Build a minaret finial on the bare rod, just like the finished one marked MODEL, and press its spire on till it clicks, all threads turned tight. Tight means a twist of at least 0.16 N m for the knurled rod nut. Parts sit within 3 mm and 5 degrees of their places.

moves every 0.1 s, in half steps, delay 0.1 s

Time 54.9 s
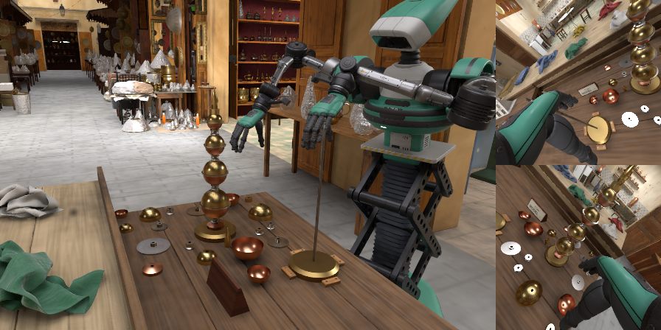C517 R505580581500600499427500431096t515488623i521606624m504606625r487607622l472604602e552499671 L551557510499600500573500568096t515512623i521394624m504394625r487393622l472396602e639528479

hold
R500496500499498497500 L501500511
R497488497498494495500 L502500526
R492476493494488492500 L516498529502502501500
R489468490492482487500 L536496519505506504500
R487458487490478486500 L554494485511514506500
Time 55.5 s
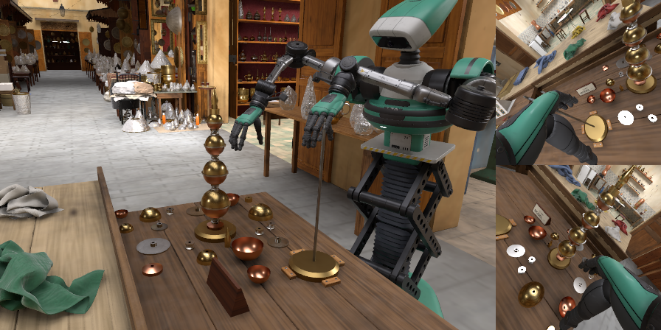C517 R504577581505600497432501427096t515488623i521606624m504606625r487607622l472604602e552498671 L553557514499600501574500567096t515512623i521394624m504394625r487393622l472396602e638528480

R489454483489476483500 L563494446514520507500
R488452481488476481500 L567494422518524508500
R487454483488474481500 L569494416520524509500e641512466
R486454485488474481500 L569494418520524509500
R486454487488474481500 L566494419518524510500
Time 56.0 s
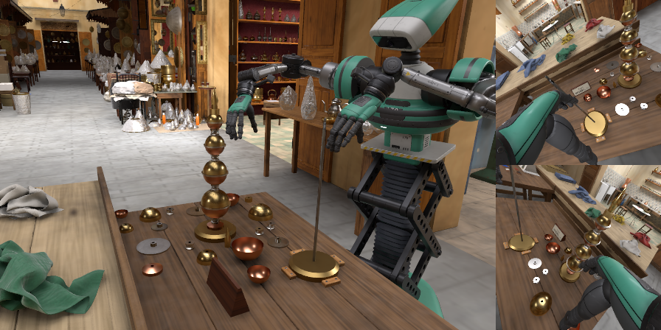C517 R501565576523597490451502413096t515488623i521606624m504606625r487607622l472604602e549511672 L570555499493598516586498552096t515512623i521394624m504394625r487393622l472396602e666533470

R485458488489476482500 L566494419518524510500
R487464489491478484500 L567496417520524509500
R492470487494482487500 L565496421518524508500
R495478490495486490500 L561496426516522508500
R496486494498492495500 L550496441514518507500
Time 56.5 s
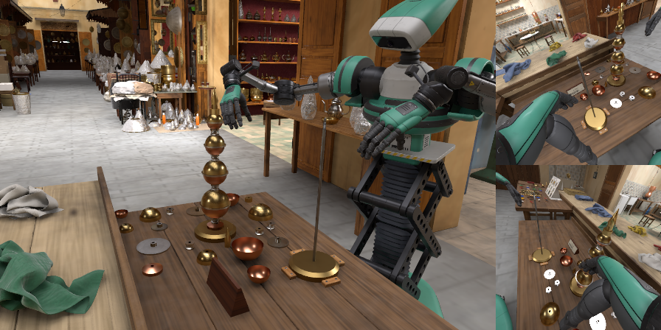C517 R499554572539591487469500405096t515488623i521606624m504606625r487607622l472604602e541538660 L587554479490594534595499531096t515512623i521394624m504394625r487393622l472396602e695533472

L534496457511514506500
L519498477506508502500
R500500500500500500500 L507500492
L503500499500500500500
L500498500
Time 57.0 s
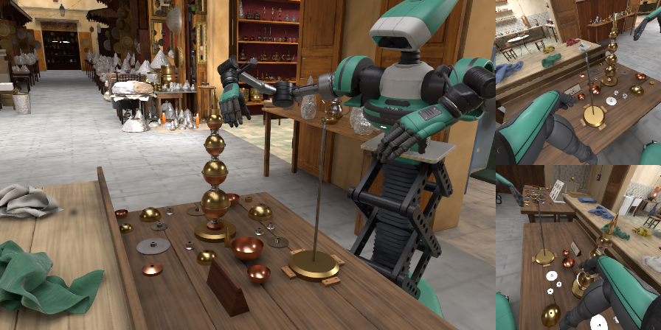C517 R498553572540591487472499404096t515488623i521606624m504606625r487607622l472604602e539540657 L594553471490591541597500523096t515512623i521394624m504394625r487393622l472396602e702533474

hold
Rm500498500
Ri498500500m500481499r500489501l500498501
Ri496500500m500456485r500458494l502476507
Ri495500500m502445462r502437467l506446496
Rm502459456r503450448l507439468
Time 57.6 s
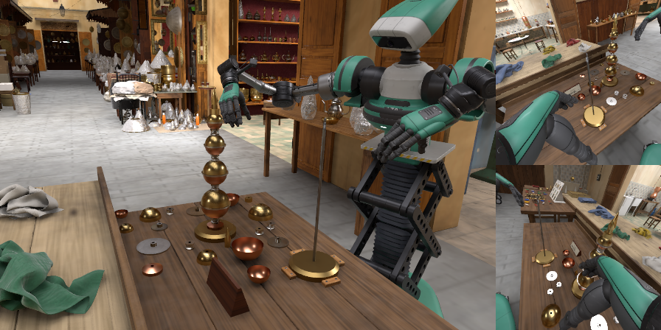C517 R498553572540591487472499404086t515488623i518605624m504572617r487577620l473589608e539540657 L594553471490591541597501523096t515512623i521394624m504394625r487393622l472396602e702533474

Ri498500500m502483469l505462455
Rl501489465
Rm500499494l500500486
Rm500500496r500500495l501500495
Rl501501497 Lm500502500
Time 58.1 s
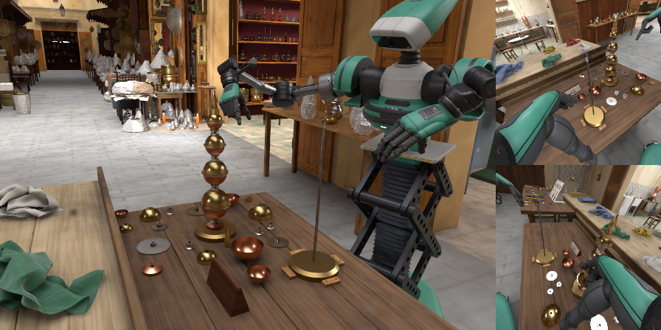C517 R498553572540591487472499404072t515488623i515605624m506544577r490540571l478538563e539540657 L594553471490591541597501523096t515512623i521394624m504394625r487393622l472396602e702533474

Rr500500498l501500498 Li498500500m500519499r500511501l500502501
Rr500500499l500501499 Li496500500m500544485r500542494l502524507
Li495500500m501555462r502563467l506554496
Lm502541456r503550448l507561468
Li498500500m502517469r502523457l505538455
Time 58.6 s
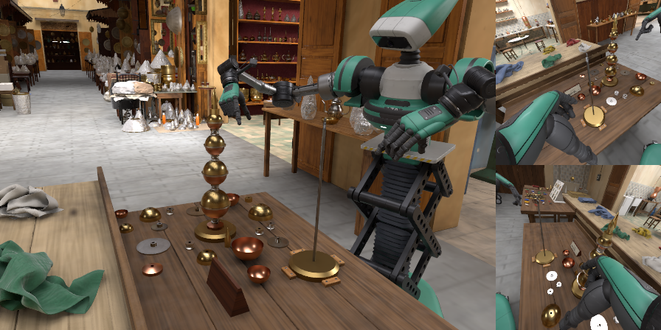C517 R498553572540591487472499404072t515488623i515606624m506544575r490540567l479539560e539540657 L594553471490591541597501523080t515512623i517394624m504439609r488438613l474424609e702533474

Lm501504488l501510466
Lm500501494l500499484
Lm500500496r500500498
Lr500499496l501500497 B502501498
B507503493
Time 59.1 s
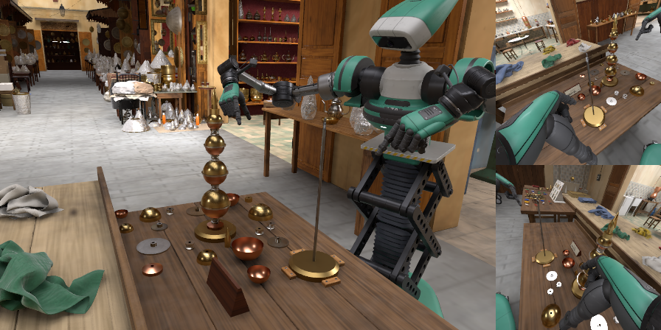C517 R498553572540591487472499404072t515488623i515606624m506544575r490540566l479539560e539540657 L594553471490591541597501523072t515512623i515394624m506457576r490461570l478461561e702533474

Lr500500498 B514506485
Lr500500499 B521509478
B527512472
B532514467
B535515463
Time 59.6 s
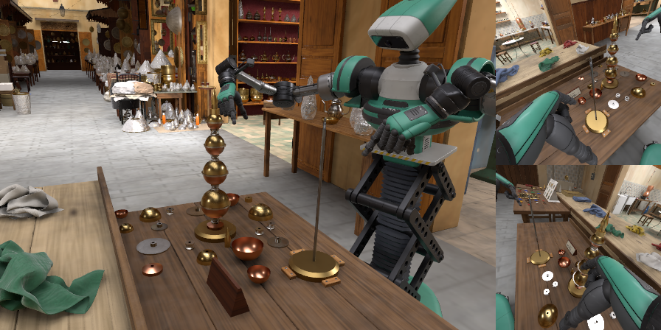C517 R493553573539591484465499407072t515488623i515606624m506544575r490540566l479539560e540540654 L580553465493591542599501515072t515512623i515394624m506456575r490460567l479461560e686533457

B538516461
B539516459
B539516459
B538516461
B535515464
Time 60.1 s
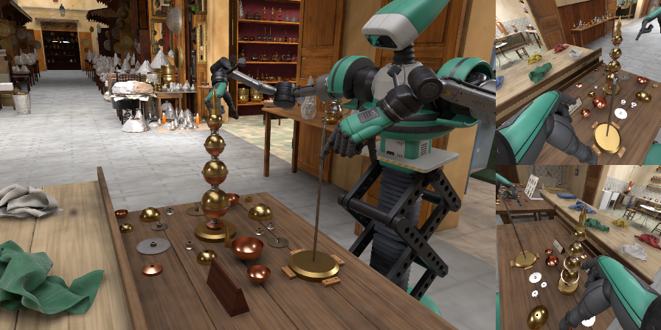C517 R483553576537591479452499412072t515488623i515606624m506544575r490540566l479539560e540540651 L555553457499591542600501502072t515512623i515394624m506456575r490460566l479461560e662533438

B530513469
B524511475
B518508481
B512505488
hold
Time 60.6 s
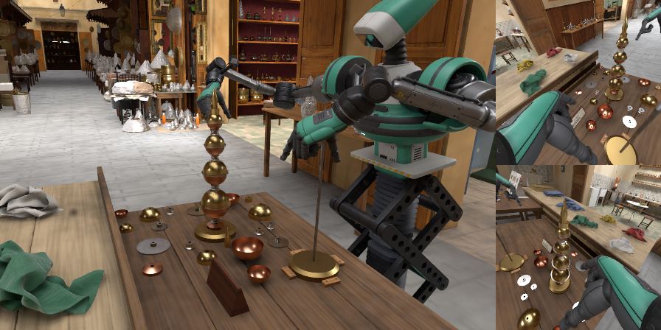C517 R475553579535591476443500418072t515488623i515606624m506544575r490540566l479539560e541540647 L535553453503591542600500491072t515512623i515394624m506456575r490460566l479461560e638533422

hold
hold
hold
hold
hold
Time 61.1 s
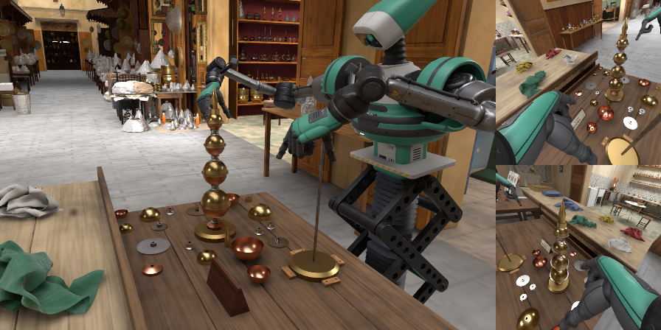C517 R475553579534591475443499418072t515488623i515606624m506544575r490540566l479539560e541540647 L533553453503591542600501490072t515512623i515394624m506456575r490460566l479461560e637533421

R500504500 L500504500
R500514500e496522496 L500514500e496526500
R500528500e494542494 L500528500e492548498
R498544498500500498500e492556496 L498544500502500498500e490562496
R496550498e494558498 L496550500e492564496
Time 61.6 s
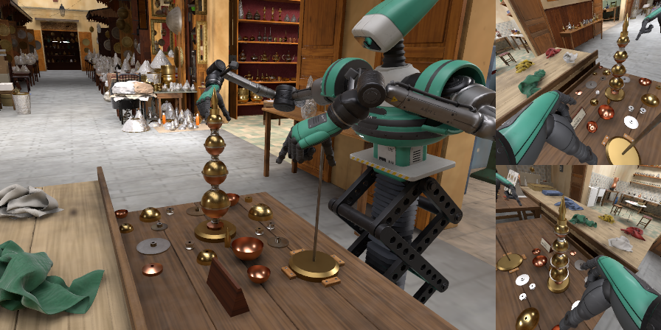C517 R475557579534591475443499418072t515488623i515606624m506544575r490540566l479539560e540544646 L533557453503591542600501491072t515512623i515394624m506456575r490460566l479461560e636538421

R498558498e496560498 L498560500e494566496
R502550500e496554500 L500550500e496558496
R502542502e496550500 L502542500e494552494
R500540502e494548500 L502540500500500498500e494550494
R500540500502500498500e492546500 L500540500e494548494
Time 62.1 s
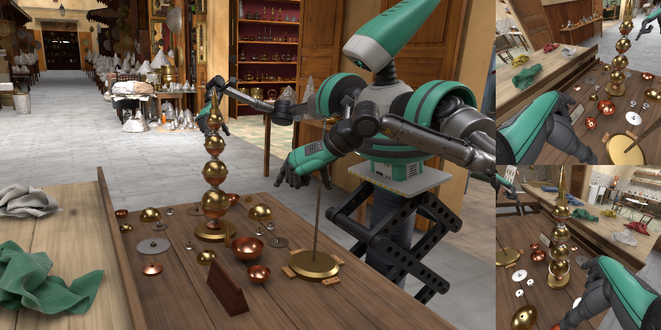C517 R474571579535590475442500418072t515488623i515606624m506544575r490540566l479539560e539560646 L533571453504590543600500491072t515512623i515394624m506456575r490460566l479461560e635554420

R500538498e492546500 L500538500e494548494
R500538500e494550500 L500540500e496550494
R502540500e494552500 L500540502e496550494
R502538500e494552500 L500536502e494550494
R500538500e492554498 L500536500e494550494
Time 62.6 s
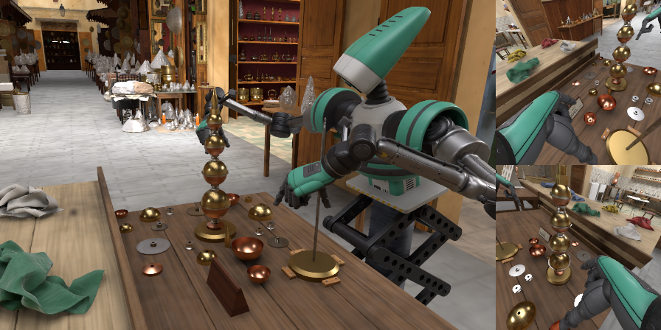C517 R474582579535590476442501418072t515488623i515606624m506544575r490540566l479539560e538573646 L533582453505590543600499491072t515512623i515394624m506456575r490460566l479461560e633567418

R500536500e492556496 L500536500e496548494
R502534500e492556496 L502534500e496546494
R502530500498498502500e490558494 L502532502500500502500e496548494
R502524500e488558494 L502524502e492550492
R502512500e486546494 L502512500e488542494
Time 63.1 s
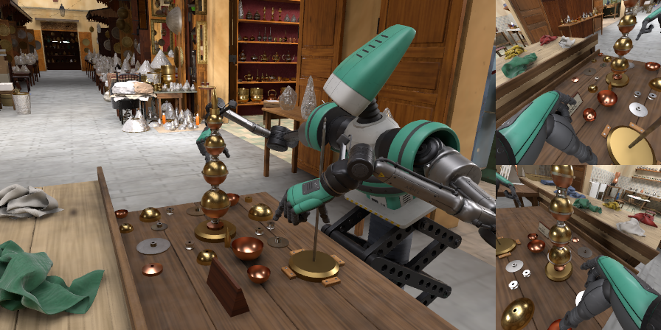C517 R474592579535590476443500418072t515488623i515606624m506544575r490540566l479539560e536588645 L533592453504590543600500491072t515512623i515394624m506456575r490460566l479461560e632580417

R504500502500500500500e492522496 L502500500e492524498
L502494502500502502500
hold
R500504500
hold
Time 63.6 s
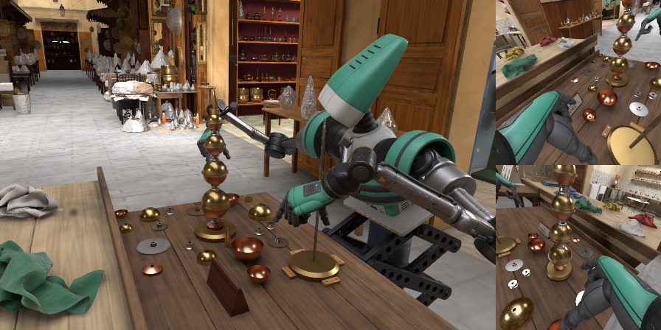C517 R475593579534591475443499418072t515488623i515606624m506544575r490540566l479539560e534594644 L534592453503591542600501490072t515512623i515394624m506456575r490460566l479461560e631586416

E504498
E523486
L502500500 E554467
E588445
E614429
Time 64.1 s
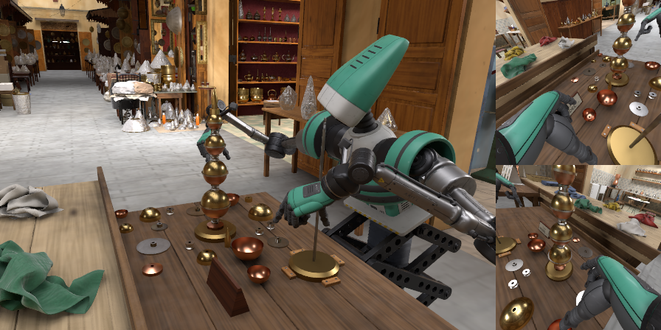C517 R475593579534591475443499418072t515488623i515606624m506544575r490540566l479539560e534594644 L533593453503590542600501490072t515512623i515394624m506456575r490460566l479461560e631586416

E626422
E620426
E597440
E562461
hold
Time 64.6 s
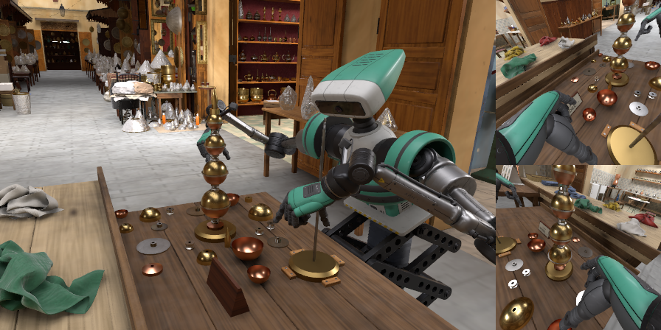C517 R475593579534591475443499418072t515488623i515606624m506544575r490540566l479539560e534594644 L533593453503591542600501490072t515512623i515394624m506456575r490460566l479461560e631586416

hold
hold
hold
hold
hold
R486490500
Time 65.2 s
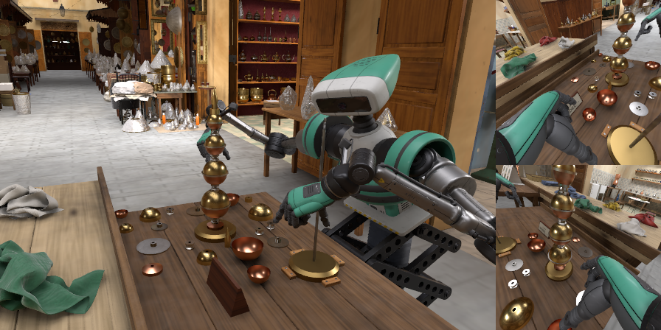C517 R475593579534591475443499418072t515488623i515606624m506544575r490540566l479539560e534594644 L533593453503590542600501490072t515512623i515394624m506456575r490460566l479461560e631586416

R469480503
R448472516
R434472530
R441492551
R460518567
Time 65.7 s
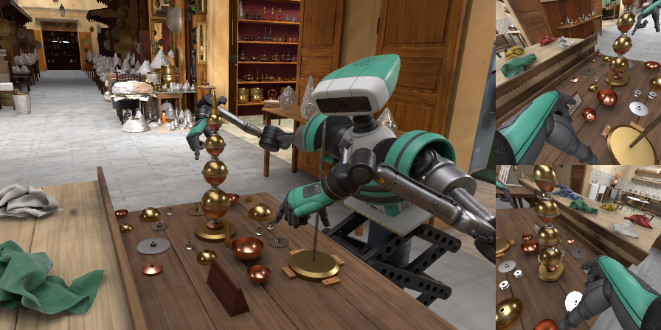C517 R463587584535590475443500418072t515488623i515606624m506544575r490540566l479539560e527586642 L533593453503591542600501490072t515512623i515394624m506456575r490460566l479461560e631586416

R481530562
R496524544
R502514521
hold
hold
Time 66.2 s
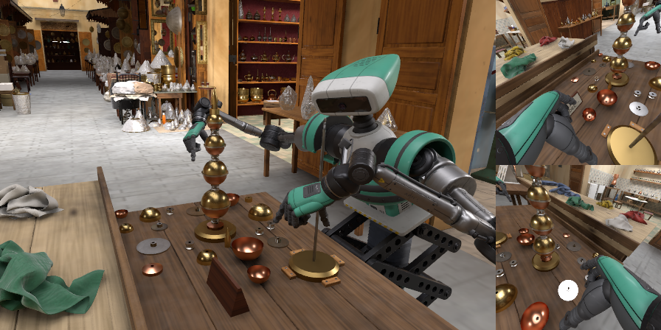C517 R459593595535590475443499418072t515488623i515606624m506544575r490540566l479539560e528585643 L533593453503590542600501490072t515512623i515394624m506456575r490460566l479461560e631586416

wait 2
R503496497501500501500
R508484483501496504500e501490504
R518470464503490508500e501476507
R531460446504484513500e507462513
R546458436506482511500e510452515
